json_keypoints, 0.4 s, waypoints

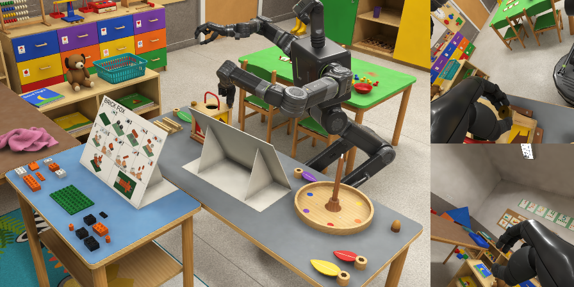R 514 -375 1070, 73 -22 -64, 61 -19 77, 26, tips 15 26 124, 24 67 126, 6 67 126, -10 41 66, -21 40 60. L 495 49 907, 0 -1 -100, 34 94 -1, 18, tips 16 -31 124, 24 -63 125, 6 -63 125, -10 -43 55, -22 -42 51. Base. Camera 1139 1836 1812, -27 -82 -51, -95 30 2
{"right": {"points": [426.4, -347.8, 1147.7, 500.2, -370.2, 1053.0, 528.3, -378.9, 1087.9], "thumb": [14.8, 26.3, 124.4], "index": [23.5, 67.1, 125.5], "middle": [5.8, 66.8, 125.6], "ring": [-10.1, 40.6, 66.0], "little": [-21.2, 39.5, 59.8]}, "left": {"points": [494.6, 49.8, 1027.0, 501.4, 66.7, 906.9, 488.5, 31.4, 907.1], "thumb": [16.0, -30.8, 123.9], "index": [24.2, -63.4, 124.9], "middle": [5.6, -63.4, 124.5], "ring": [-10.0, -43.3, 55.5], "little": [-21.7, -41.7, 50.9]}, "base": [0.0, 0.0, 0.000]}

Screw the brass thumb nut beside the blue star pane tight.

{"right": {"points": [425.8, -347.7, 1147.8, 499.5, -369.8, 1052.8, 527.9, -378.7, 1088.2], "thumb": [15.0, 26.0, 124.6], "index": [23.5, 67.1, 126.0], "little": [-21.8, 39.3, 59.1]}, "left": {"points": [494.0, 48.1, 1028.1, 504.1, 66.3, 908.0, 483.7, 28.6, 908.2], "thumb": [15.4, -27.8, 124.1], "index": [24.4, -65.4, 124.6], "middle": [5.6, -65.8, 124.6], "ring": [-10.3, -42.8, 55.6], "little": [-21.3, -41.6, 50.9]}}
